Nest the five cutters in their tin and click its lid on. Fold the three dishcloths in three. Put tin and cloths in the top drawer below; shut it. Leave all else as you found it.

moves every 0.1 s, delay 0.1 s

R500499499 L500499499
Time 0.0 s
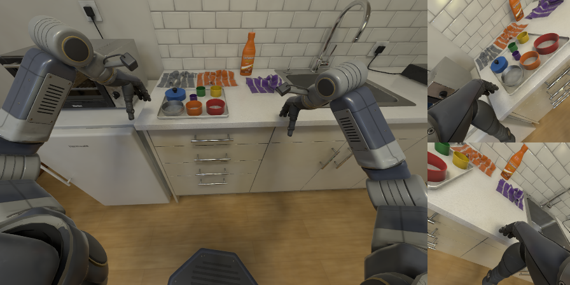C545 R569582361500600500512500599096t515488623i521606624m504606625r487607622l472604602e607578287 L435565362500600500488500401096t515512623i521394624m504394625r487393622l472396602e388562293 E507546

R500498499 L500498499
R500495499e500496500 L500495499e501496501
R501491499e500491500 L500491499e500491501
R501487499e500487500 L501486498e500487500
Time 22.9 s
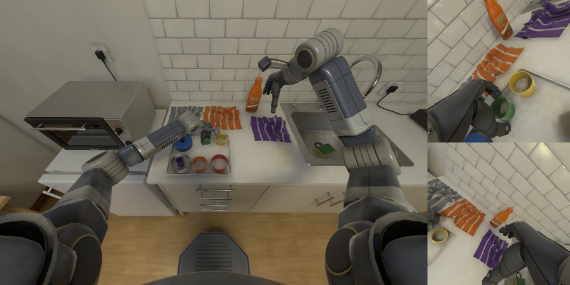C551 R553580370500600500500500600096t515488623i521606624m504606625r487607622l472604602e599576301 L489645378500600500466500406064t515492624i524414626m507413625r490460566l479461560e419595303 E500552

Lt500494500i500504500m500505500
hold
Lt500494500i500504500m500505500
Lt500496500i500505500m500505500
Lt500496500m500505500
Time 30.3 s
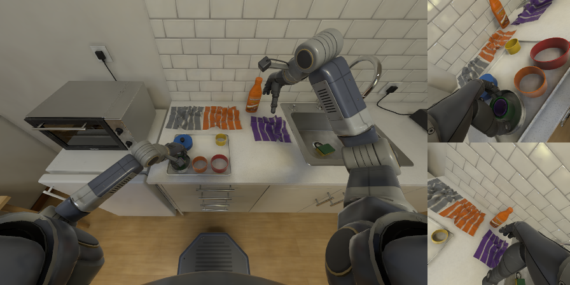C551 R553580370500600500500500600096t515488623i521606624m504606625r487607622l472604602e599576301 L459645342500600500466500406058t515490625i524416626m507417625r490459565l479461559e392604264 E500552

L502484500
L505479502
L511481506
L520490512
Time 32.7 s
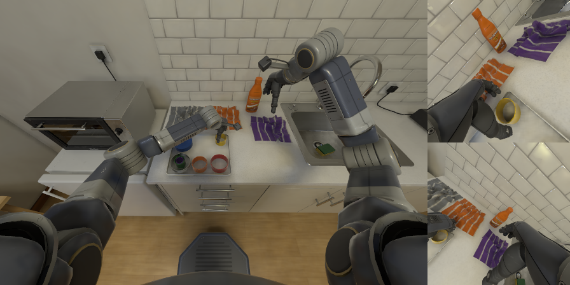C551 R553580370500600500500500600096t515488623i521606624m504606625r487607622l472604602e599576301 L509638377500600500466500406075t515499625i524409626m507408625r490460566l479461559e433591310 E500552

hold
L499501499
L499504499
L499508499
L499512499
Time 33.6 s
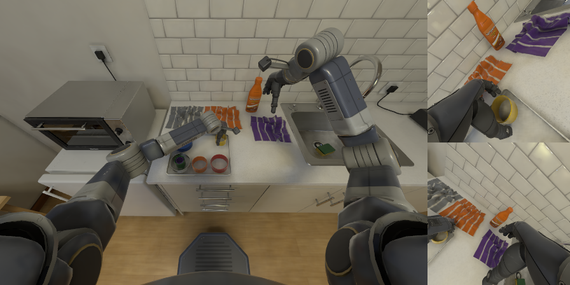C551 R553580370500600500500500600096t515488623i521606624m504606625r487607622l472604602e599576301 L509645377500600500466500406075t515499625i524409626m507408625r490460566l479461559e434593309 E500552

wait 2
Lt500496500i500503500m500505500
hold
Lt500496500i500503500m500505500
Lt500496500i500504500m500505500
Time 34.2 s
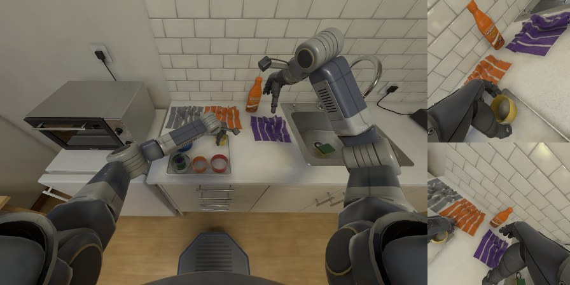C551 R553580370500600500500500600096t515488623i521606624m504606625r487607622l472604602e599576301 L509645377500600500466500406072t515497625i524410626m507411625r490460566l479461559e434594309 E500552

Lt500496500m500505500
Lt500496500i500504500m500505500
Lt500496500i500504500m500505500
Lt500496500i500504500m500505500
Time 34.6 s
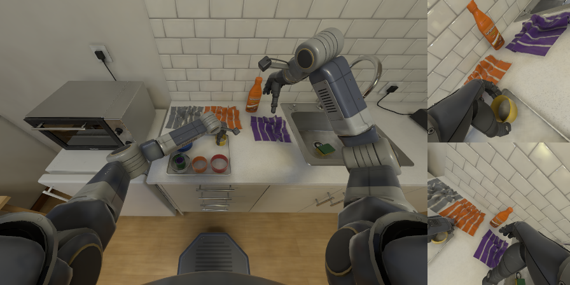C551 R553580370500600500500500600096t515488623i521606624m504606625r487607622l472604602e599576301 L509645377500600500466500406060t515492625i524415626m507418625r490460566l479461559e434594309 E500552

Lt500501500i500504500m499500500
Li500505500m500499500
Li500505500
Lt500498500i500500499m500501500
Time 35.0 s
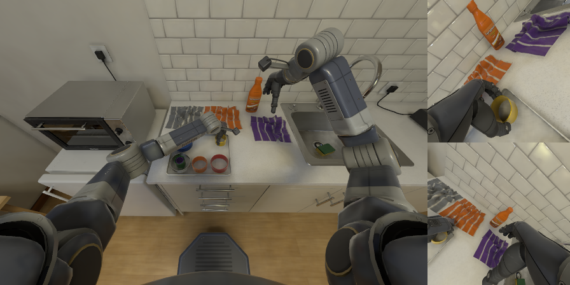C551 R553580370500600500500500600096t515488623i521606624m504606625r487607622l472604602e599576301 L509645377500600500466500406058t515492625i524420626m506419626r490460566l479461559e434594309 E500552

Lt500493500i499501499m500504499r500500499l500500499
Lt501488500i499503500m500506499r500500497l501500497
Li499505500
Lt501490499i500506500m500505499r500500497l501499497
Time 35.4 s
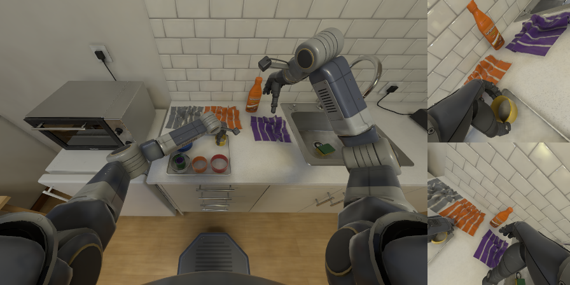C551 R553580370500600500500500600096t515488623i521606624m504606625r487607622l472604602e599576301 L509645377500600500466500406056t515491625i524420625m506420625r490460565l479461558e434594309 E500552

Lm500506499r500500497l501499497
Lt500490499r500500497
Lr500500497l500500498
L499496499
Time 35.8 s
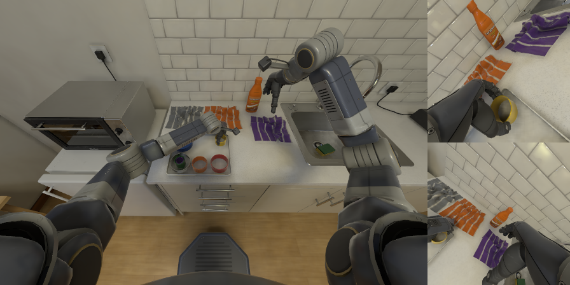C551 R553580370500600500500500600096t515488623i521606624m504606625r487607622l472604602e599576301 L509645377500600500466500406055t515490624i524421626m506420625r490460561l479460555e434594309 E500552

L499491499r500499497l500500498e499494503
L499484499e498490505
L499476499
L498472498r499499499l500499499
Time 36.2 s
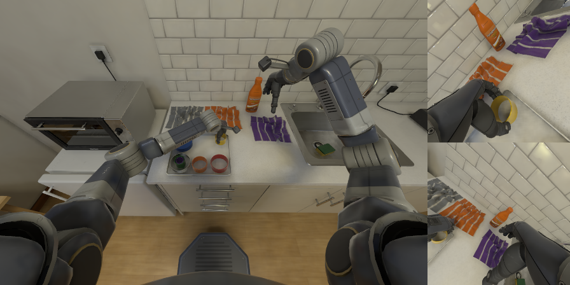C551 R553580370500600500500500600096t515488623i521606624m504606625r487607622l472604602e599576301 L509642377500600500466500406055t515490624i524421626m506420625r490459558l479460552e433591310 E500552

L495475495
L489482491
L481491487r500499499l500499499
L476497484
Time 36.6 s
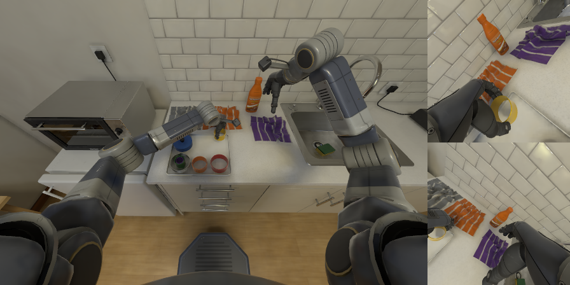C551 R553580370500600500500500600096t515488623i521606624m504606625r487607622l472604602e599576301 L507631376500600500466500406055t515490624i524421626m506420625r490458557l478459551e429589311 E500552

L475499482e475506488
L475499481e476505487
L475500482e477506485
L476500482e478507484
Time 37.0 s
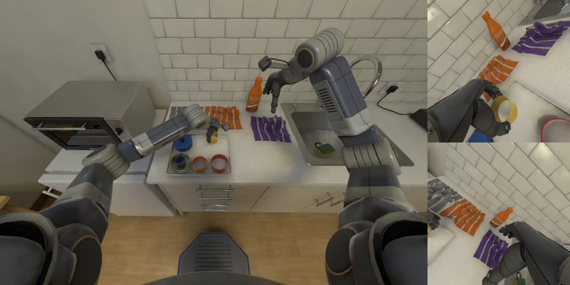C551 R553580370500600500500500600096t515488623i521606624m504606625r487607622l472604602e599576301 L498630369500600500466500406055t515490624i524421626m506420625r490458556l478458551e419592305 E500552

L476500482e479506484
L475500482e479506482
L475500482e480506481
L476499482e481505480
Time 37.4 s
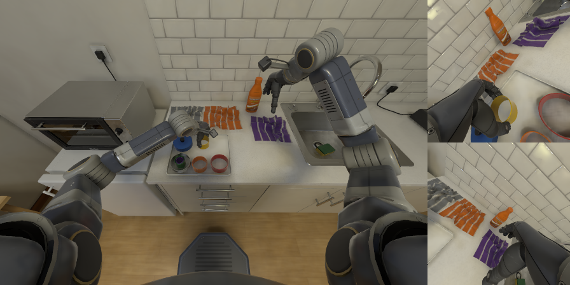C551 R553580370500600500500500600096t515488623i521606624m504606625r487607622l472604602e599576301 L487631362500600500466500406055t515490624i524421626m506420625r490458556l478458551e409595297 E500552

L476499482e481505479
L475500482e482504478
L475500482e482504477
L476499482e483503476
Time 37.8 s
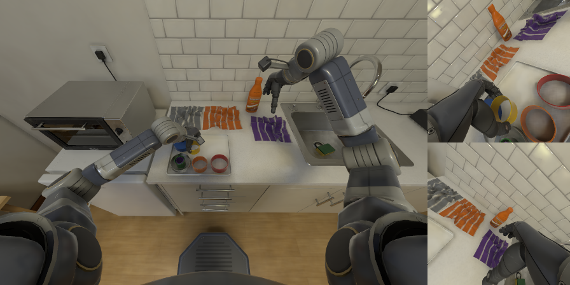C551 R553580370500600500500500600096t515488623i521606624m504606625r487607622l472604602e599576301 L474631353500600500466500406055t515490624i524421626m506420625r490458556l478458551e400597287 E500552

L476499482e484503475
L477501483e485503474
L479503484e488503475
L484505488e492503480
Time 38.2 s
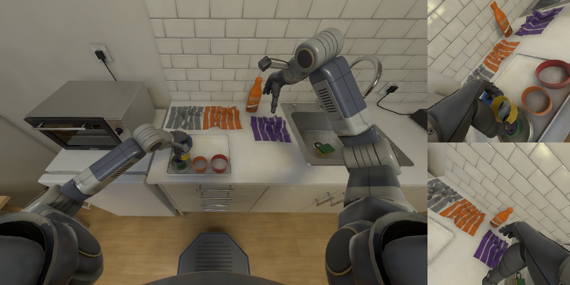C551 R553580370500600500500500600096t515488623i521606624m504606625r487607622l472604602e599576301 L465631346500600500466500406055t515490624i524421626m506420625r490458556l478458551e393599275 E500552

L492508493e497503488
L498507497
hold
hold
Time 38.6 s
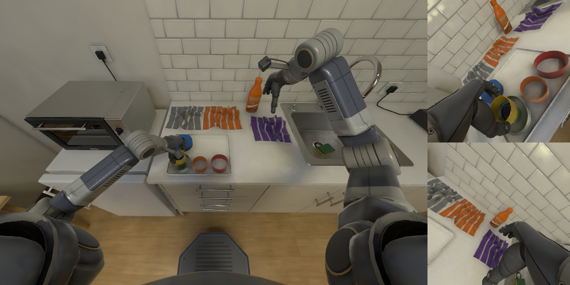C551 R553580370500600500500500600096t515488623i521606624m504606625r487607622l472604602e599576301 L459634342500600500466500406055t515490624i524421626m506420625r490458556l478458551e391601269 E500552

Lt502490499r500499499
hold
L499500499
L499503499
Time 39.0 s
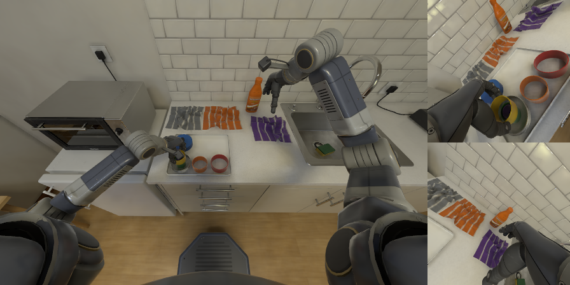C551 R553580370500600500500500600096t515488623i521606624m504606625r487607622l472604602e599576301 L459634342500600500466500406055t516491624i524421626m506420625r490457556l478458551e391601269 E500552

L500506499
L500509499t500489500m500505499
L500511499
L500512498
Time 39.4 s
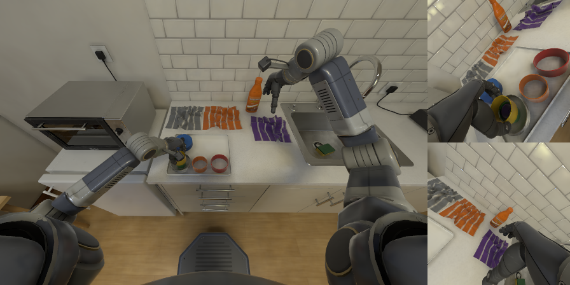C551 R553580370500600500500500600096t515488623i521606624m504606625r487607622l472604602e599576301 L459637342500600500466500406055t516491624i524421626m506421625r490457555l478458551e392602267 E500552

L500511499
L500511499
L500510499
L500507499
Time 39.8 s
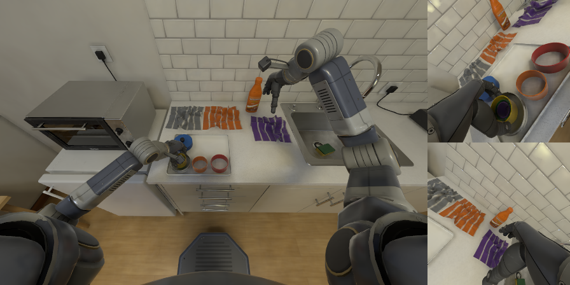C551 R553580370500600500500500600096t515488623i521606624m504606625r487607622l472604602e599576301 L459642342500600500466500406055t516491624i524421626m507420625r490457555l478458551e393604265 E500552

L500504499
hold
Lt499490499
hold
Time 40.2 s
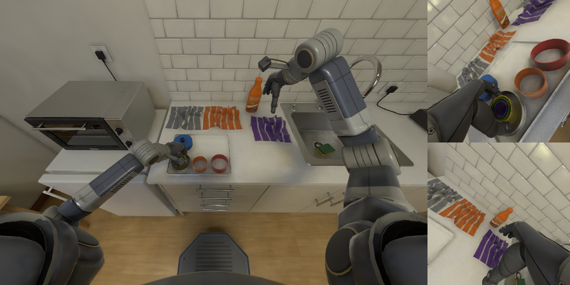C551 R553580370500600500500500600096t515488623i521606624m504606625r487607622l472604602e599576301 L459645342500600500466500406055t516491624i524421626m507420625r490457555l478458551e393605264 E500552

hold
Lt500495500i500502500m500502500
Lt501500500i500499500m500501500
Lt501501500i500498500m500499500
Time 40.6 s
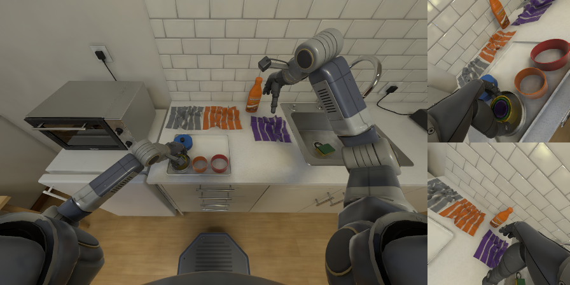C551 R553580370500600500500500600096t515488623i521606624m504606625r487607622l472604602e599576301 L459645342500600500466500406055t515491624i524421626m507420625r490457555l478458551e393605264 E500552

Lt501502500i500497500m500497500
Lt500503500i500496500m500496500
Lt500506500i500492500m500492500r500501502l500501501
Lt500503500m500494500r500502506l501502505
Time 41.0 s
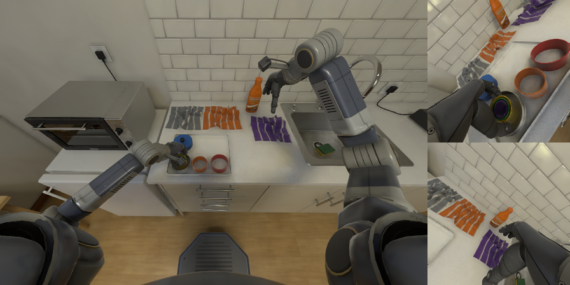C551 R553580370500600500500500600096t515488623i521606624m504606625r487607622l472604602e599576301 L459644342500600500466500406061t516493624i524417626m507417626r490457555l478458551e393605264 E500552

Lr500501504l500501504
Lt500499500r500503504l501502504
Lr500501505l500501504
Li499498500l501501504
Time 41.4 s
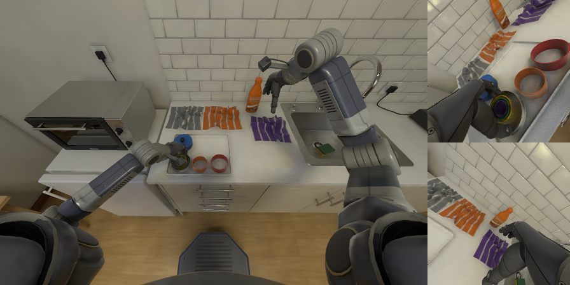C551 R553580370500600500500500600096t515488623i521606624m504606625r487607622l472604602e599576301 L459644342500600500466500406069t515496624i524412626m507412626r490459561l478460555e393605264 E500552

Lr500499503
Li499499499r500500502
Ll500500501
Li500499500
L500496499t500508500i501492500m500492500
